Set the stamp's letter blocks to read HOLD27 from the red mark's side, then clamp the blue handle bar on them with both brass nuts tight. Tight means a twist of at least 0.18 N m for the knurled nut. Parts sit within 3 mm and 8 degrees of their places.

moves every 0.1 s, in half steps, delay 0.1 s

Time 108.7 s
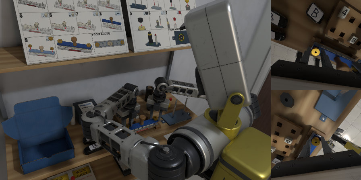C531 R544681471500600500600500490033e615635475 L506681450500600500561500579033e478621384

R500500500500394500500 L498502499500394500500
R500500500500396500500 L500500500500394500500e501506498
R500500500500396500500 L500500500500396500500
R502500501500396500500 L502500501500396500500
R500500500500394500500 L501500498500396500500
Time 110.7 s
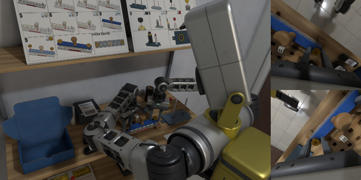C531 R544681471500600500401500513033e616625478 L506681450500600500437500422033e481631383

R500500500
hold
hold
R500500500500516500500 L500500500500514500500
R500500500500540500500 L500500500500538500500
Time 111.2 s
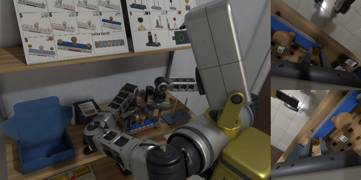C531 R544681471500600500401500514024e616625478 L506681450500600500436500423024e481631383

R500500500500568500500 L500500500500562500500
R500500500500592500500 L502500501500584500500
R500500500500606500500 L502500501500596500500
R500500500500610500500 L502500501500600500500
R500500500500610500500 L500500500500600500500
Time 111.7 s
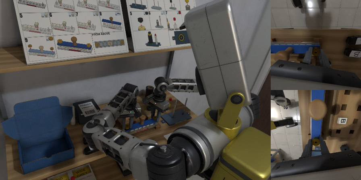C531 R544681471500600500437500578024e616627478 L506681450500600500402500481024e480629383

R500500500500610500500 L500500500500600500500e493482503
R500500500500610500500 L500500500500600500500
R500500500500610500500 L500500500500600500500
R498500499500610500500 L500500500500600500500
R498500499500610500500 L500500500500600500500
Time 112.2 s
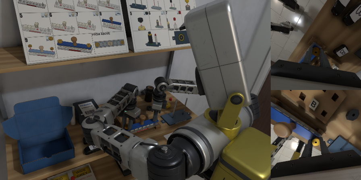C531 R544681471500600500532500595024e616631476 L506681450500600500425500566024e478626384

R498500499500610500500e499506497 L500500500500600500500
R498500499500610500500 L500500500500600500500
R498500499500610500500 L502500501500600500500
R500500500500610500500 L502500501500600500500e498484503
R498500499500600500500 L502500501500592500500
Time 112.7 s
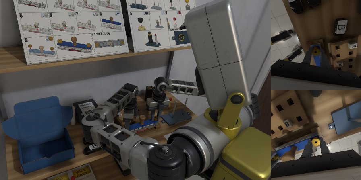C531 R544681471500600500597500524024e615633475 L506681450500600500506500600024e478624384

R498500499500584500500 L500500500500576500500
R498500499500556500500 L501500498500552500500
R498500499500528500500 L501500498500526500500
hold
hold
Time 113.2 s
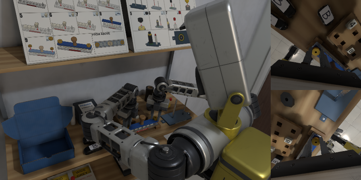C531 R544681471501600500596499472024e615636474 L506681450500600500551500586024e478621384

R500500500502502501520 L500500500500502500520
hold
R500500500500500500500
L500500500
hold
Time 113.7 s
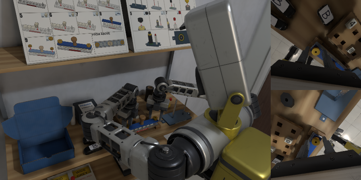C531 R544681471500600500596500472044e615636474 L506681450500600500552500585044e478621384

hold
R500482500 L500482500
R502462497 L501462496
R515444486e508466513 L503442478
R531436472e524446518 L506434458
R547438459e538444516 L512438440
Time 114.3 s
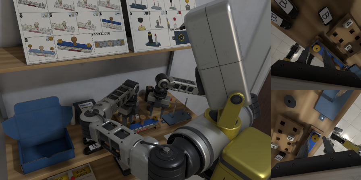C531 R546672469500600500596500472044e617629477 L507672447500600500552500585044e474617382

R554448452e539462507 L514448432
R542466463e529474503 L510466446
R523482480e516484501 L506482470
R507494493e506490502 L502494489
hold
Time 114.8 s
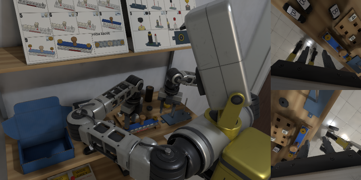C531 R556662461500600501596500472044e624622478 L509662435500600500552500585044e469614376

R500500500
hold
hold
hold
hold
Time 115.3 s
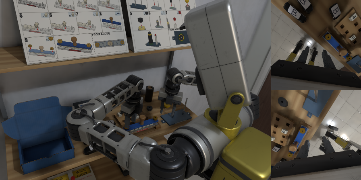C531 R556662460500600500596500472044e624622478 L509662435500600500552500585044e469614376

hold
hold
hold
hold
hold
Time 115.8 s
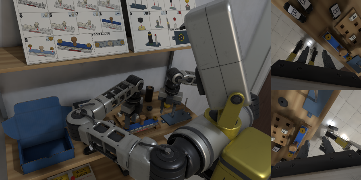C531 R556662460500600500596500472044e624622478 L509662435500600500552500585044e469614376

done
